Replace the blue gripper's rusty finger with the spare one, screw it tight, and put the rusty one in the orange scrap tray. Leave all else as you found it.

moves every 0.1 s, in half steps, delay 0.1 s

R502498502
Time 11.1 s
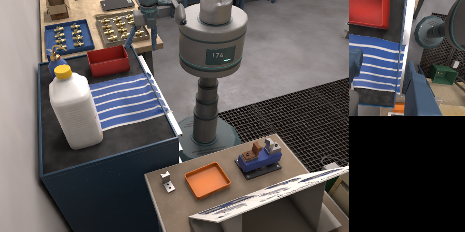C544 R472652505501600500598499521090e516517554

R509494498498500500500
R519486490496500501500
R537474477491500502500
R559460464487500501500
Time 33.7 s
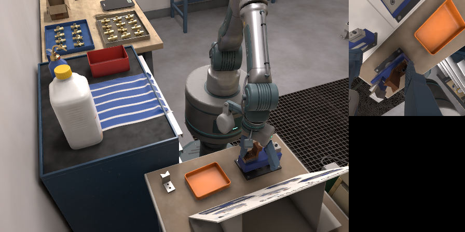C544 R554690398499600502419498559090e551576478

hold
hold
R504496499499500498460
R503496500499500498460
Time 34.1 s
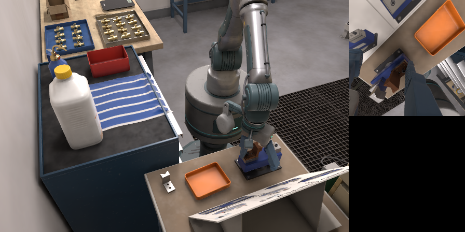C544 R554690397499600502419498559090e551576478

R501492502499502498460
R498482504497502500460
R495466506497500500469
R494450509499502498500
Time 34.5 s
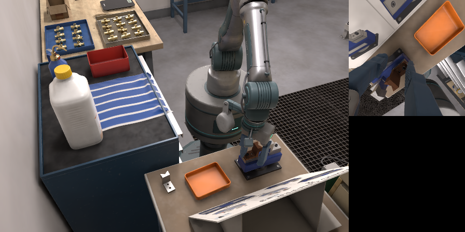C544 R554687398499600501419499559034e551575480

R498442507499510498500
R504440505497522500500
R512454506495544497500
R516470507491564492500
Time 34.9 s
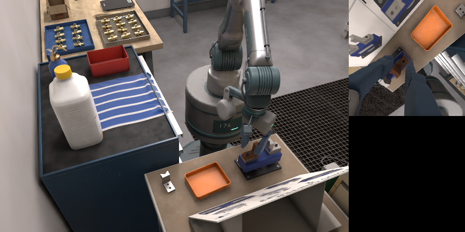C544 R554677398500600499426501567033e551573485

R520486508488582489500
R523492509488592486500
R524498510488598483500
R524498509489598480500
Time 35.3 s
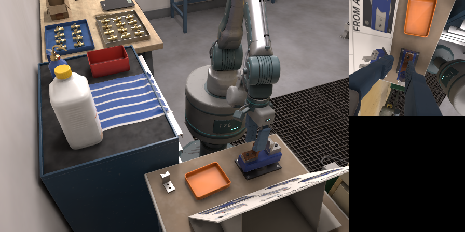C544 R558675400505599488486513598033e551570494

R525498508490598477500
R527498508492596475500
R525498510493596473500
R524498509495594469500
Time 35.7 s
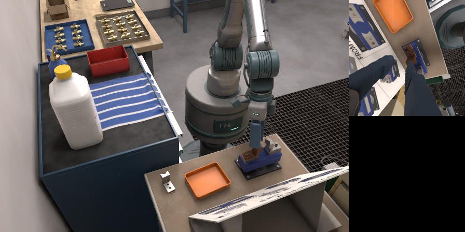C544 R563675401509597477554515583033e551569501

R523496509496586469500
R521498507495576472500
R515498507497556478500
R509498505497536485500
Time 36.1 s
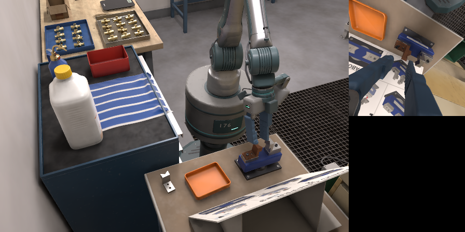C544 R568675403513594468590502543033e551568506

R504498502499516493500
R501498503499506497500
hold
hold
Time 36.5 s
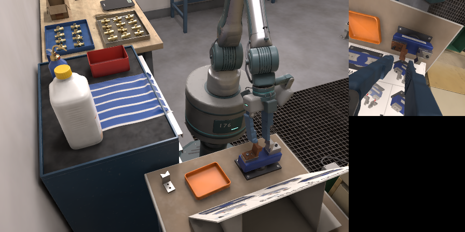C544 R568675403513593466594499535033e551568507

R499506502
R497518501
R498532499
R496540499
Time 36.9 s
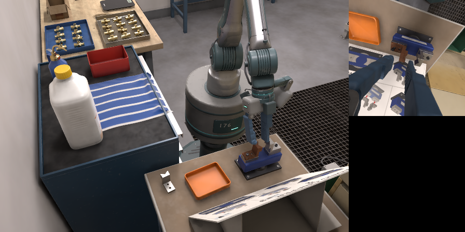C544 R568678403513593466594499535033e551568506

R496540500
R496530500
R496518500
R497510503
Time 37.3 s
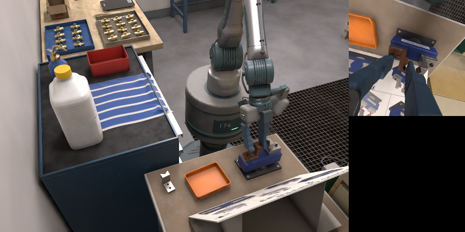C544 R567686402513593466594500535033e551569501

hold
R499498502
hold
hold
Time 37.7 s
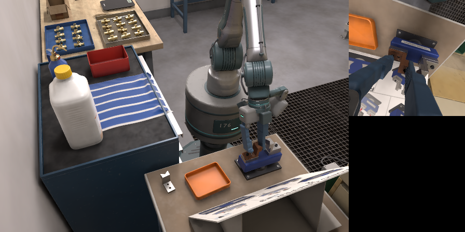C544 R567686402513593466594500535033e551569500

hold
R501498503500500500467
hold
hold
hold
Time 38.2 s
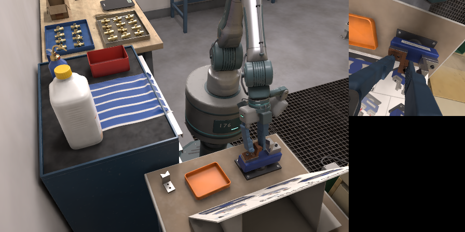C544 R567686402513593466594499535021e552569500

hold
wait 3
R499492502
R499488502500498500500
R499484504500492500500
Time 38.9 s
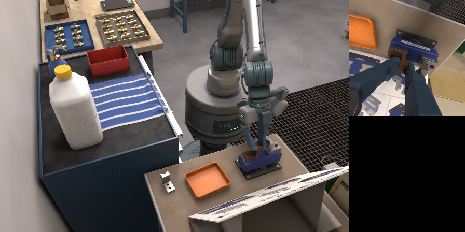C544 R567685402513593467593499536017e551569501

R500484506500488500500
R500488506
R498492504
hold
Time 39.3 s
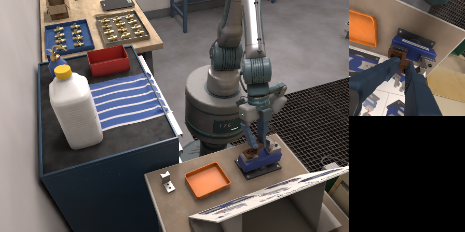C544 R566683403515593467591499541017e551569502

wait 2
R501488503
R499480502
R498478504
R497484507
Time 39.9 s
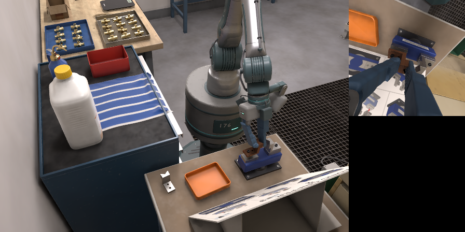C544 R566681403515593467591499540019e551568504

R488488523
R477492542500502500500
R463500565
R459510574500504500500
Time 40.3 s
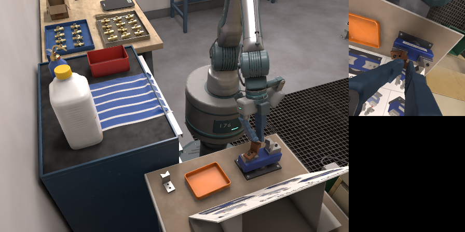C544 R563679408515593467592499540000e550567512

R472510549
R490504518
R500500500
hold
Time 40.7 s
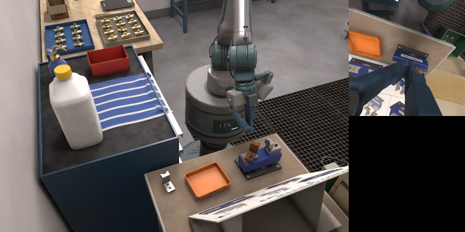C544 R558681416515593467592499538000e550567516

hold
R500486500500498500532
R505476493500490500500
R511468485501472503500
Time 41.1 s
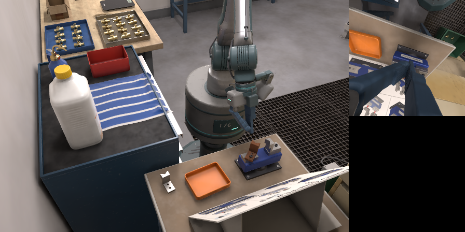C544 R559680416515593467592499539000e550567517

R518468475503452503500
R521478468503434504500
R523490468502426501500
R521496476500438500500
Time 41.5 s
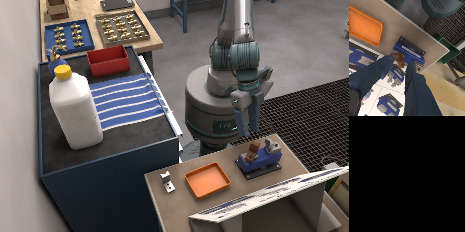C544 R562675411522594474576500565032e550567511

R515498484499458499500
R508498494499478498500
hold
hold
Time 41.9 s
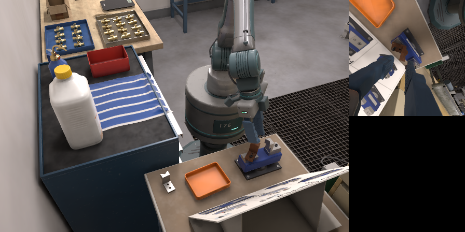C544 R565675407530594483551500586032e549569502

hold
R501506502498502501500
R501518502499504503500
R501532502501504502500
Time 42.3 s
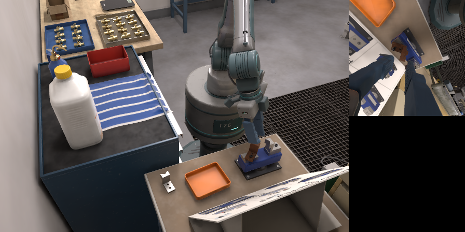C544 R565677407529594482551500586032e549569501

R502540499500504500500
R499538498
R499530498
R496518498
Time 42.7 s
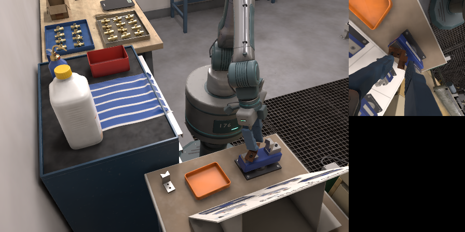C544 R565684406529594482553500585032e549570497

R497510499
hold
hold
hold
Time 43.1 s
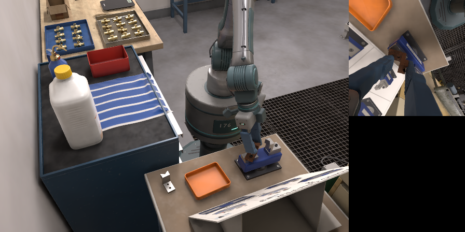C544 R564686406529594482553500585032e549570495

R501498502500500500468
hold
hold
hold
hold
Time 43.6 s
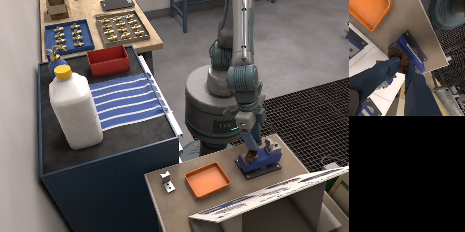C544 R565686406529594482553500585017e549570495

hold
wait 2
R501492502
R501484502
R499476503
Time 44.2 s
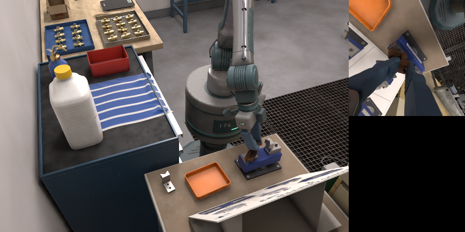C544 R565686406529594482553500585017e549570495

R499472503
R499476503500502500500
R497482507500508500500
R490486521501524502500
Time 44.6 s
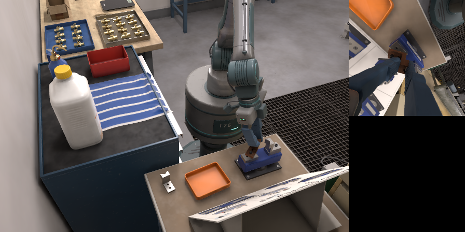C544 R564681406529594482554500584017e549569498

R481488537501544504500
R470496554500564503500
R467510562499574501500
R471530554498564499500
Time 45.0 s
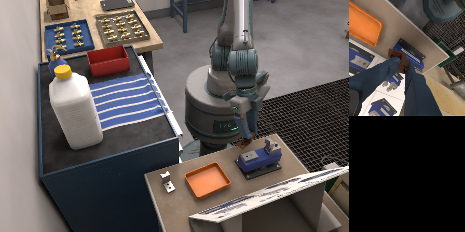C544 R559681416518594472583501555017e550567513

R480548537498546499500
R488566519500524500500
R495570507
R499554504
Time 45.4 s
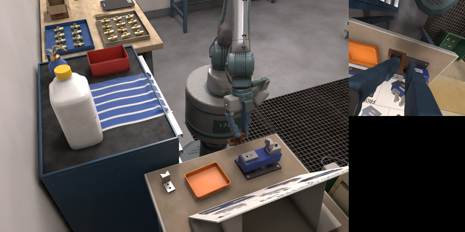C544 R556694420511594469593501536017e550567510

R500534504
R500512504
R499502502
hold
